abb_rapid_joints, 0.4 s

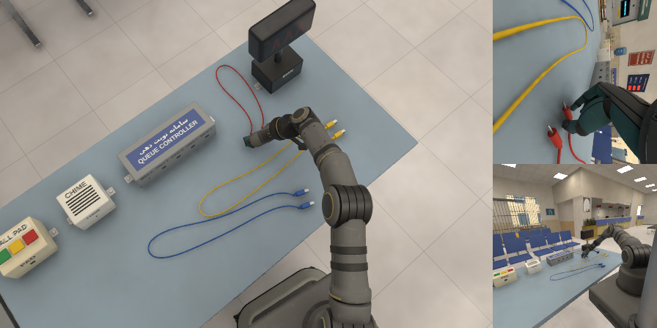R joints 34 66 14 61 44 54 -153, 624 -123 11, 53 -2 -85, 5 100 1, 12, tips 12 22 104, 12 56 105, 5 37 63. Torso joints 531. Base. Camera 190 163 1183, 30 -18 -94, -52 -85 0
MoveAbsJ [33.5,66.1,14.3,60.8,43.9,53.8,-153.3], vmax, fine, tool0;
g_MoveTo 11.5;
Set_thumb [11.7,22.3,104.1];
Set_index [12.4,56.4,105.3];
Set_middle [5.2,36.5,62.5];
Set_torso [531.2];
Set_base [0.0,0.0,0.0];

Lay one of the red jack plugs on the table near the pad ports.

MoveAbsJ [33.2,66.5,14.0,60.5,43.6,53.5,-153.2], vmax, fine, tool0;
g_MoveTo 2.7;
Set_thumb [13.1,27.8,104.7];
Set_index [13.4,48.6,105.6];
Set_middle [5.2,36.5,62.6];
